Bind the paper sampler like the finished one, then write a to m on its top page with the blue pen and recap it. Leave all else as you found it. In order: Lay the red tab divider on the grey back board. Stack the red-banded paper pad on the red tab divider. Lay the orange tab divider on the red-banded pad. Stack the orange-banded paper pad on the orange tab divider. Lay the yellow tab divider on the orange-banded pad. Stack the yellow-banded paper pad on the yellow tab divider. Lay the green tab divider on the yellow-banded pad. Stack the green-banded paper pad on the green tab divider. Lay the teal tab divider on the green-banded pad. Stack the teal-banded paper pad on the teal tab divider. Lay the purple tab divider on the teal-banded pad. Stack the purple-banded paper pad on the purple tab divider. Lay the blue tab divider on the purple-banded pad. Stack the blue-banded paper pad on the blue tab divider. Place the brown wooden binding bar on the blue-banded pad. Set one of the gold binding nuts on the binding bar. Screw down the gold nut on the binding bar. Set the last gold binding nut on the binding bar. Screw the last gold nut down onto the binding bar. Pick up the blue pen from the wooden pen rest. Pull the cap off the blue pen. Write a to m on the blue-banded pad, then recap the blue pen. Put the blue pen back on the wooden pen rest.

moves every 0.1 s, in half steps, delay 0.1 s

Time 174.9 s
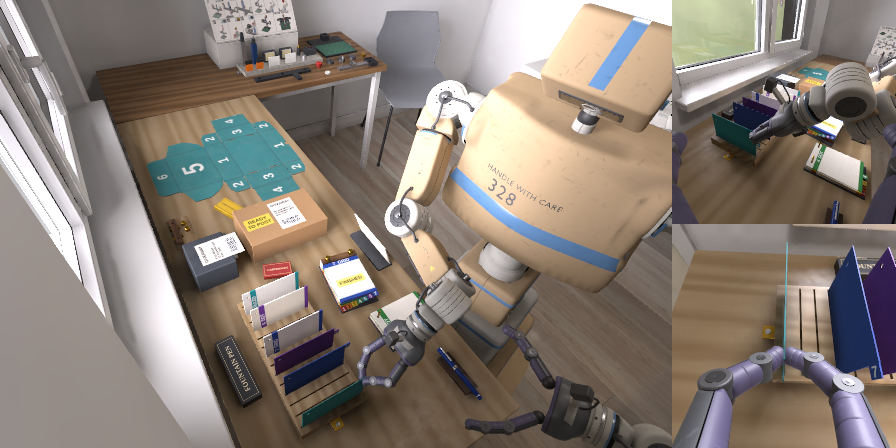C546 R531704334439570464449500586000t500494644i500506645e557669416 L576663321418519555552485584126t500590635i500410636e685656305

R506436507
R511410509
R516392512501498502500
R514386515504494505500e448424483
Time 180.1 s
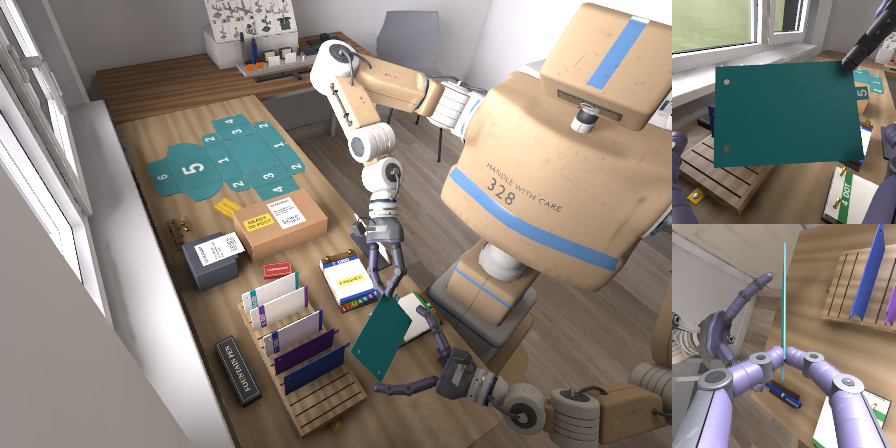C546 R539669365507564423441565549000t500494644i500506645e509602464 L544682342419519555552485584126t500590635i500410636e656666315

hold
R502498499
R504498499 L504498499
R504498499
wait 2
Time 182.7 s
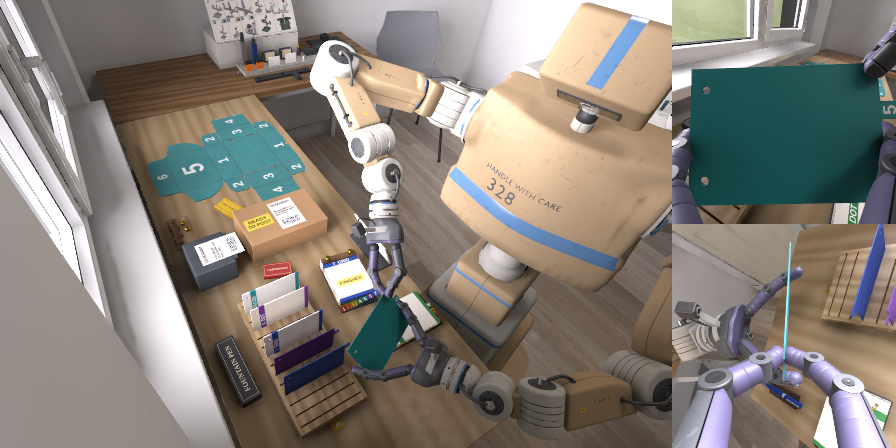C546 R539670365507564423442565549000t500494644i500505645e509602464 L535685348420520556553481583126t500583641i500419642e646665319

Li500509504
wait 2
Lt500488505i500519507
Lt500487505i500520507
Lt500485506i500522508
Lt500485506i500523508
Lt500485506i500525508
Lt500484506i500526508
Rt500519489i500471481 Lt500483506i500528508
Rt500507497i500489495 Lt500482507i500530509
Rt500499500i500501500 Lt500481507i500531508
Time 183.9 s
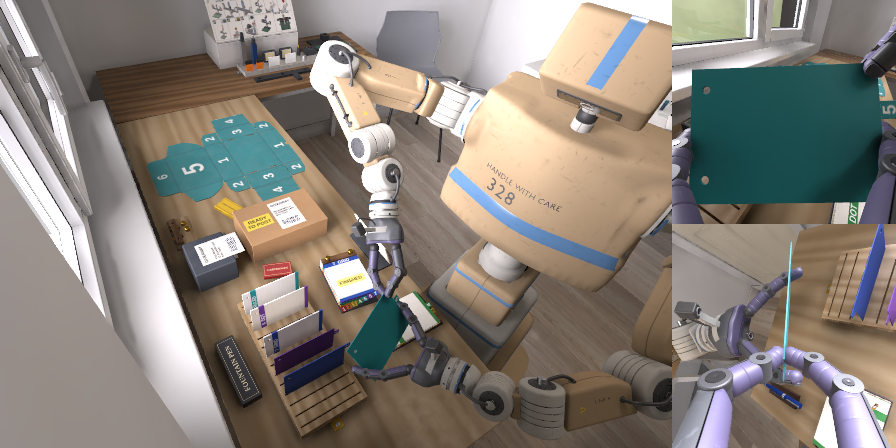C546 R539670365507564423442565549000t500494645i500506645e509602463 L535685348420520556553482583126t500581641i500420642e646665319

Rt500497500i500503500 Lt500480508i500532509
Rt500495500i500505500 Lt500479508i500534509
Rt500493500i500507500
Ri500507501 Lt500477508i500536509
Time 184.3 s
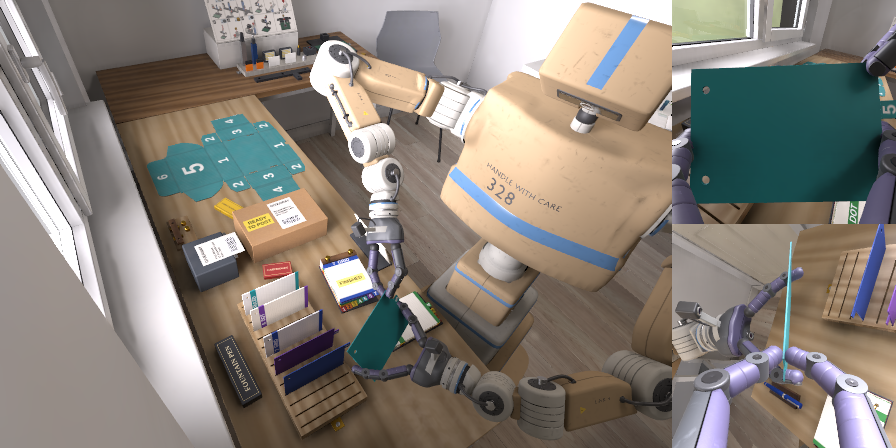C546 R539670365507564423442565549002t500490645i500509646e509602464 L535685348420520556553481583126t500582641i500421642e646665319

Rt500497501i500504501 Lt500476508i500538509
Rt500499501 Lt500475508i500540509
Lt500474508i500541509
R502496501 Lt500473508i500543508
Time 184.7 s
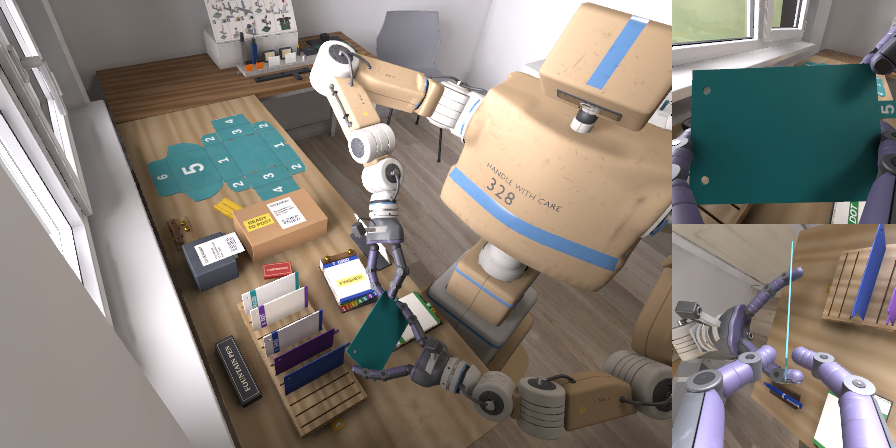C546 R539670365507564423442565549013t500485646i500515647e509602464 L535685348420520556553481583126t500581641i500421642e646665320

R503490510 Lt500472508i500545508
R500484521t500501500i500499500 L505500503499500498500t500472508i500546508
R482492534505504505500t500505498i500493497 L519508516492506492500t500471508i500548508
R464508543514508513500t500501500i500499500 L533520530482514486500
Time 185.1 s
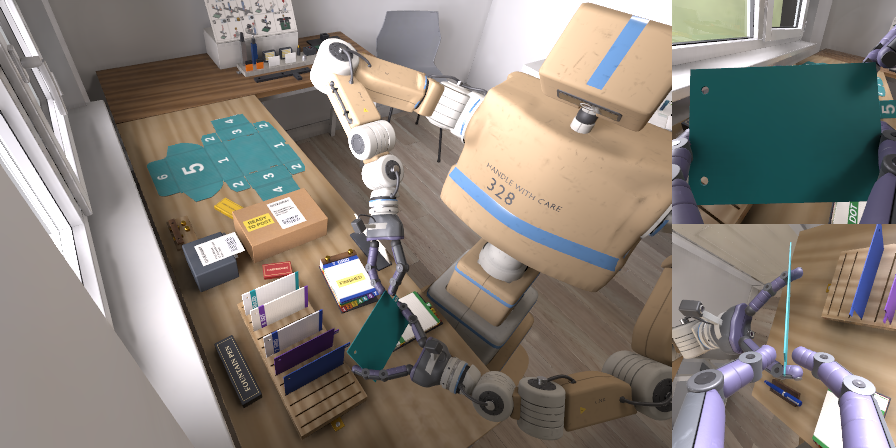C546 R538668367507563423442565549013t500485646i500515647e509601466 L535686348420521556553481583126t500581641i500421642e646665319

R444530547522514519500t500505498i500492497 L550534546471524479500
R429550551529518523500t500508497i500488495e502498491 L567544560463530471500e490466480
R424556554530520527500t500501500i500498500e501500481 L578548565458532470500e487466483
R425554560530520527500t500503499i500496499e498508478 L583550566457532471500e481470491
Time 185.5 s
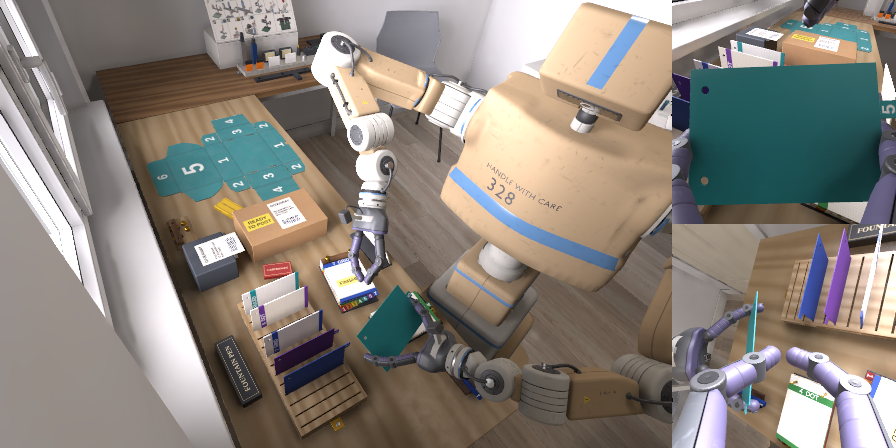C546 R526675377492574433440550563000t500491644i500507644e509600469 L545693358434544561563488577126t500581641i500421642e646661316

R427550566530520527500t500496502i500506503e497510476 L586548563457530473500
R428546568531518529500e495518474 L588548561458530476500
R431544571531518529500e495520468 L589546560461532478500
R434542570529518529500i500503501e493532469 L585546553464528481500
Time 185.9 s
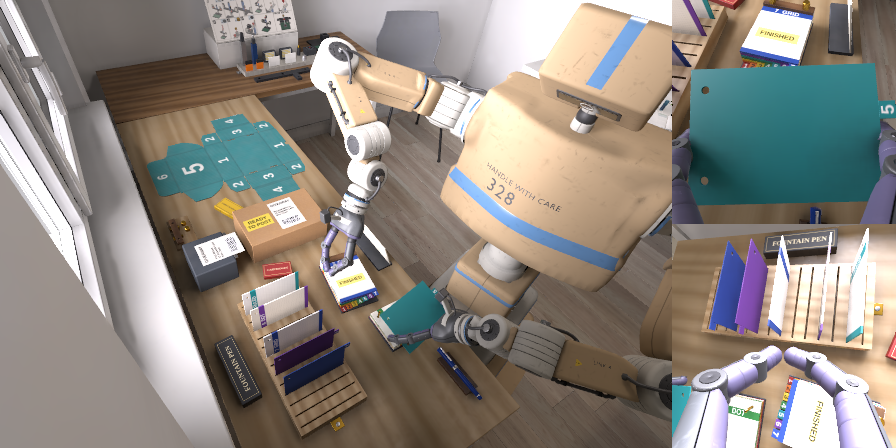C546 R509687392468582453443522579004t500489645i500509646e508602466 L564706372459574554578497563126t500581641i500421642e643657315

R449538547520514521500 L560542535474520489500
R465534522512508513500 L530534519488510493500
R483518505 L512518507497504497500
R496504501
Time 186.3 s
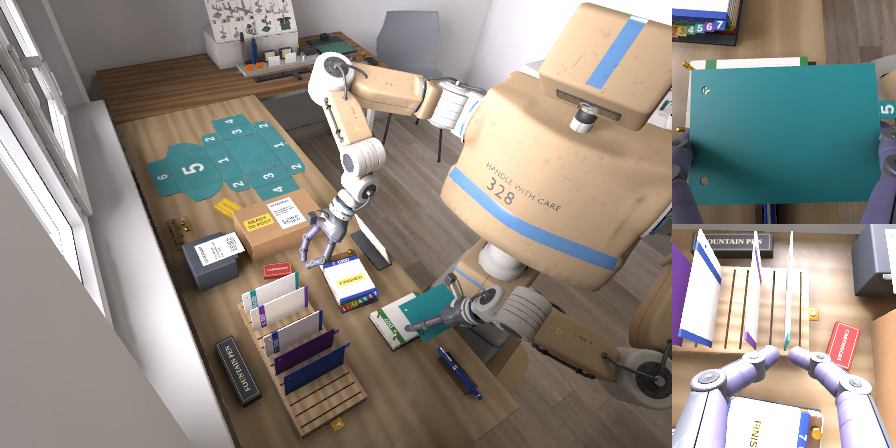C546 R496696402452582470449501586007t500488646i500512646e507608462 L577716380474586543586500551126t500581641i500421642e638657319

hold
hold
R497506497 L489496513498500499500
R490514493 L475496523495500495500
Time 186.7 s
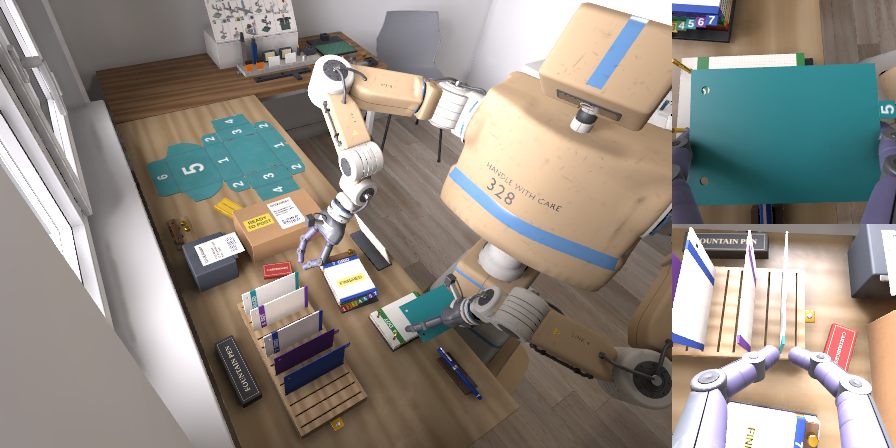C546 R495697403451582470449500586007t500488646i500512646e507609462 L577717380475587543586500550126t500581641i500421642e638657319

R483522492 L458498522493500496500
R483526490 L447500513493498498500
R487520491 L449502502
R495510495 L460506492
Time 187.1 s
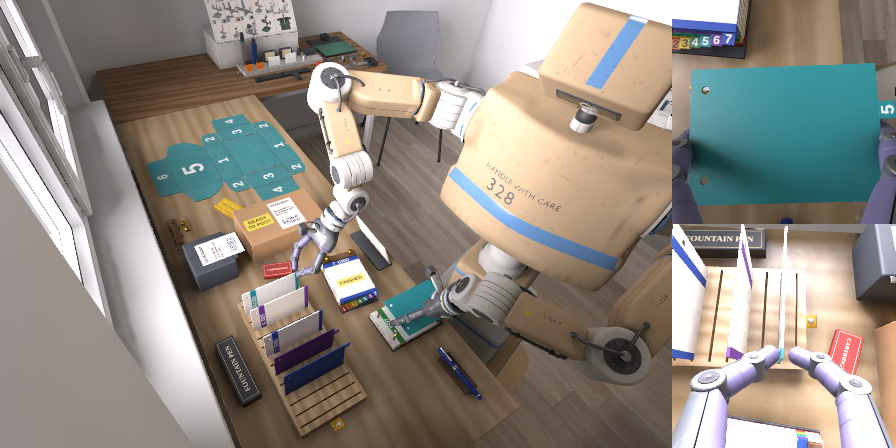C546 R491703401451582471449500586007t500488646i500512646e507613461 L567717384477589539586500551126t500581641i500421642e628654327

R499502498 L477508492500500500500
Rt500505500i500495500 L490510494
L497510497
Rt500505500 L502508499
